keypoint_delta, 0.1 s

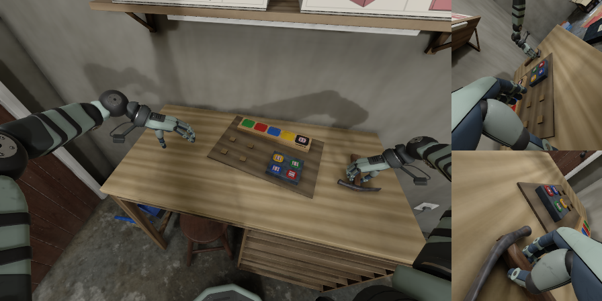R 476 575 373, -1 100 -1, -98 0 21, 15, tips 16 25 104, 16 54 105, 4 53 104, -10 51 102. L -154 426 416, 28 96 2, -96 28 -4, 81, tips 12 10 103, 18 -90 104, 3 -90 105, -11 -90 102. Base. Head -8 48. Camera 589, 0 75 67, 100 0 0

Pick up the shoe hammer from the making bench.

R500490501486499503515499496t500534482i501475489m500491496r500497499 L500500500500500500500500500t500500500i500500500m500500500r500500500 B500500500
